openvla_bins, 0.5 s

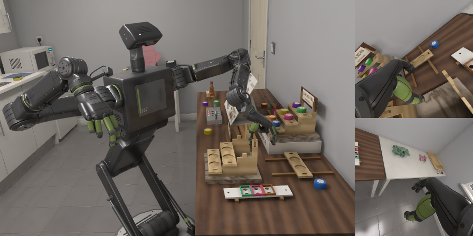R -206 57 852, 8 93 35, 67 21 -71, 67, tips 15 6 124, 24 88 126, 6 88 126, -10 40 66, -21 39 59. L 351 99 1216, 6 94 34, -100 4 8, 76, tips 15 -1 125, 24 -92 126, 7 -92 126, -10 -40 66, -21 -39 60. Base. Camera 671, -7 -93 -35

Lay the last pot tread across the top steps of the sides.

128 128 128 128 128 128 176 128 128 128 128 128 128 128 128 128 128 128 128 128 128 128 214 140 125 129 126 127 201 128 128 128 128 128 128 128 128 128 128 128 128 128 128 128 128 128 128
